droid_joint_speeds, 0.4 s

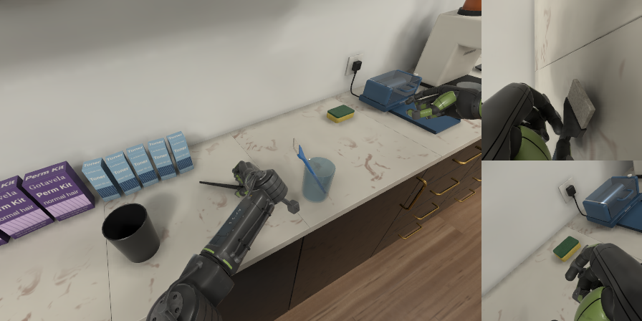R joints -16 80 29 128 -130 56 -61, 488 -365 229, 67 56 -50, 59 -80 -10, 33, tips 15 14 109, 15 80 111, 6 44 74, -10 40 66, -21 39 59. L joints 64 17 -75 81 14 -66 15, 645 58 13, 47 47 -75, -74 67 -4, 0, tips 18 -35 106, 19 -56 108, 6 -43 67, -10 -40 59, -21 -39 54. Torso joints 416. Camera 193 231 559, 68 -29 -67, -45 -89 -7

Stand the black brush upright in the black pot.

[0.00, 0.00, 0.00, 0.00, 0.00, 0.00, 0.00, 0.65, 0.000, 0.000, 0.000, 0.000, 0.000, 0.000, 0.000, 0.000, 0.000, 0.000, 0.000, 0.000, 0.000, 0.000, 0.000, 0.13, 0.14, 0.42, 0.27, 0.36, -0.28, 0.14, 1.00, 0.000, 0.000, 0.000, 0.000, 0.000, 0.000, 0.000, -0.003, 0.001, -0.002, -0.005, 0.002, 0.000, -0.003, -0.001, 0.000]
